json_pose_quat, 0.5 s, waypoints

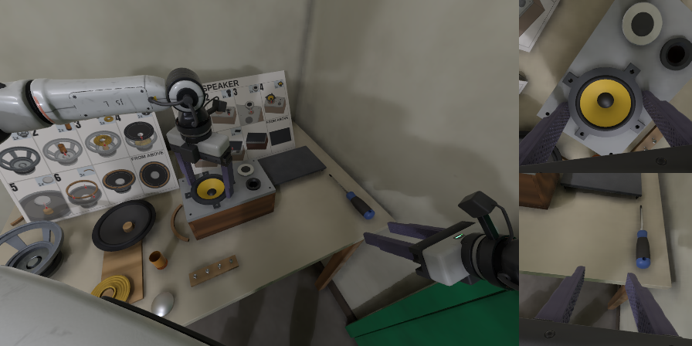R 441 -171 115, 50 41 -76, 64 -77 1, 60. L 439 262 123, -1 0 -100, -6 -100 0, 108. Base. Head 18 46. Camera 147 25 536, 66 22 -72, 31 -95 0
{"right": {"position": [0.441, -0.171, 0.115], "rotation": [0.114, -0.882, -0.322, -0.324], "gripper": 0.060}, "left": {"position": [0.439, 0.262, 0.123], "rotation": [0.002, -1.000, 0.028, 0.006], "gripper": 0.108}, "base": [0.000, 0.000, 0.000], "head": [0.318, 0.801]}

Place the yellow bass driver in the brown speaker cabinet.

{"right": {"position": [0.441, -0.172, 0.115]}, "left": {"rotation": [-0.001, -1.000, 0.024, 0.000], "gripper": 0.118}, "head": [0.317, 0.801]}
